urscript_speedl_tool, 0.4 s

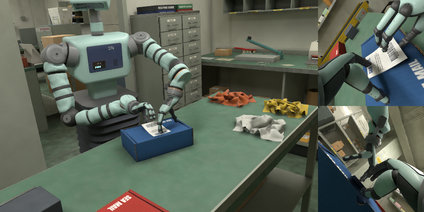R -61 411 1041, 38 57 -73, 37 -81 -45, 29, tips 13 17 104, 18 59 105, 3 59 105. L 8 418 995, 9 100 4, 68 -9 73, 81, tips 13 10 103, 17 -85 105, 3 -90 105. Base. Camera 510, -2 32 95, 100 7 0

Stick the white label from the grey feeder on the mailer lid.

speedl(in_tool([-0.029, 0.006, -0.076, 0.22, 0.09, -0.03]), a=5) # right
rq_move(160) # right
set_thumb([0.000, 0.016, 0.000]) # right
set_index([0.000, 0.000, 0.000]) # right
set_middle([0.000, 0.000, 0.000]) # right
speedl(in_tool([-0.001, 0.000, 0.001, 0.00, 0.00, 0.00]), a=5) # left
rq_move(0) # left
set_thumb([0.000, 0.000, 0.000]) # left
set_index([0.000, 0.000, 0.000]) # left
set_middle([0.000, 0.000, 0.000]) # left
set_base([0.000, 0.000, 0.000])
